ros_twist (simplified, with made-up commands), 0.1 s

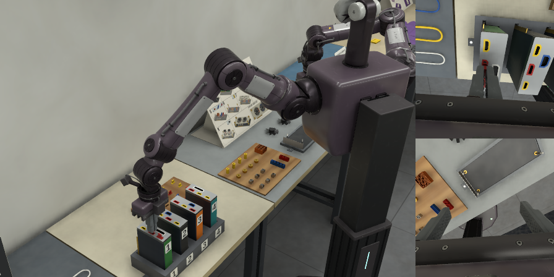R 475 -158 238, 0 0 -100, 0 -100 0, 110. L 43 704 191, 0 0 -100, 47 -88 0, 3. Base. Camera -1051 1032 1221, 77 -36 -53, -42 -91 0

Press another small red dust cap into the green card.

right_twist: {linear: {x: 0.000, y: 0.000, z: 0.000}, angular: {x: 0.00, y: 0.00, z: 0.00}}
right_gripper: {position: 0.110}
left_twist: {linear: {x: 0.001, y: -0.003, z: -0.033}, angular: {x: 0.00, y: 0.00, z: 0.00}}
left_gripper: {position: 0.000}
cmd_vel: {linear: {x: 0.000, y: 0.000}, angular: {z: 0.00}}
